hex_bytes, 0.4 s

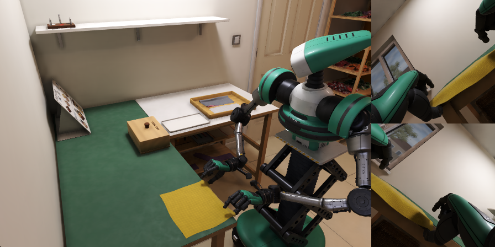R 92 805 951, -77 51 -39, -43 -86 -29, 32, tips 15 14 124, 15 79 125, 7 44 74, -10 40 66, -21 39 60. L 178 805 765, -76 50 -40, 49 86 15, 32, tips 15 -14 125, 15 -79 125, 6 -43 74, -10 -40 66, -21 -39 59. Base. Camera 815, 0 47 88, 100 0 0

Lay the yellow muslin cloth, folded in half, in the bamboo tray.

7F882679D800800800AB08008008008008008008008008008008008008008008007A77E479F800800800ABE800800800800800800800800800800800800800800800800800800
